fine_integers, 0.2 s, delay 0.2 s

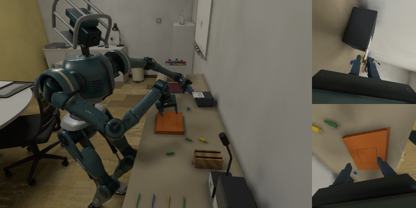R 435 142 898, 4 39 -92, -91 -36 -20, 75. L 451 569 857, 75 -62 -23, 17 -15 97, 20. Base. Camera 762 -697 1435, -39 79 -47, 90 43 -2
43508,14205,89816,-23166,15154,2565,7508,45149,56904,85708,16763,7775,6277,1970,0,0,0

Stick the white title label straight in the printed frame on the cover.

43505,14208,89817,-23169,15157,2567,7508,45998,56292,85618,16655,7772,6254,1970,-15,-12,1
